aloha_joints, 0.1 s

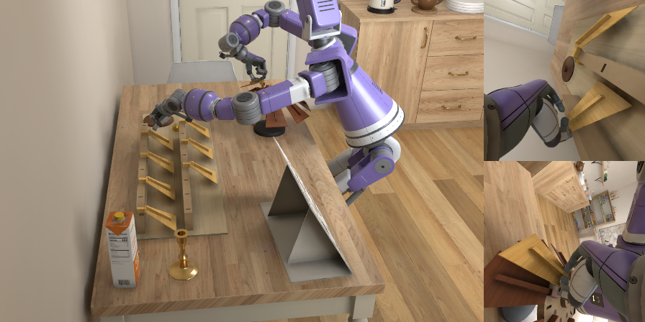R joints 138 35 -112 101 -43 108 3, 361 -133 202, -40 36 -84, -67 -75 0, 0, tips 18 36 106, 19 55 108, 7 45 63, -10 43 56. L joints 105 39 -78 62 -83 36 103, 738 217 112, 60 16 -78, -26 97 0, 5, tips 17 -32 107, 18 -61 108, 6 -43 74, -10 -40 66. Torso joints 361. Base. Camera -2 2157 1147, 16 -85 -50, -98 -19 1
[1.829, 0.685, -1.365, 1.076, -1.455, 0.629, 1.797, 0.05, 0.017, -0.032, 0.107, 0.018, -0.061, 0.108, 0.006, -0.043, 0.074, -0.010, -0.040, 0.066, 2.409, 0.609, -1.959, 1.758, -0.744, 1.879, 0.058, 0.00, 0.018, 0.036, 0.106, 0.019, 0.055, 0.108, 0.007, 0.045, 0.063, -0.010, 0.043, 0.056, 0.361, 0.000, 0.000, 0.000]

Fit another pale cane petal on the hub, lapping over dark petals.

[1.823, 0.679, -1.363, 1.066, -1.454, 0.624, 1.787, 0.05, 0.017, -0.032, 0.107, 0.018, -0.061, 0.108, 0.006, -0.043, 0.074, -0.010, -0.040, 0.066, 2.409, 0.609, -1.959, 1.757, -0.744, 1.880, 0.059, 0.00, 0.020, 0.053, 0.096, 0.023, 0.038, 0.096, 0.007, 0.045, 0.062, -0.010, 0.044, 0.056, 0.361, 0.000, 0.000, 0.000]
